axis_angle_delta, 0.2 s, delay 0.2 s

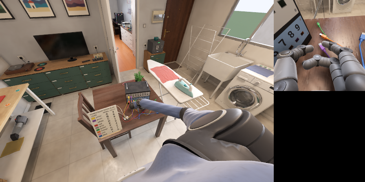R 696 -555 787, 12 -80 -59, -98 1 -22, 3, tips 0 -29 169, 15 17 178, -15 -25 119. Base. Camera 125 -53 1737, 61 -39 -69, -54 -84 0

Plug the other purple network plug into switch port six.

position: 0.1 -0.2 0.1; rotation: -0.87 -0.17 0.46 1.5; gripper: 0.2; thumb: 0.0 0.0 0.0; index: 0.0 0.0 0.0; middle: 0.0 0.0 0.0
base: 0.0 0.0 0.0
